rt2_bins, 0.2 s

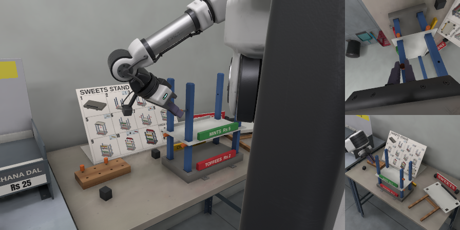R 618 -129 245, -1 -75 -66, 100 0 -1, 13. Base. Camera 69 283 457, 77 -56 -31, -58 -81 1

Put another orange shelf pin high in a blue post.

0 128 124 128 128 128 128 255 128 128 128
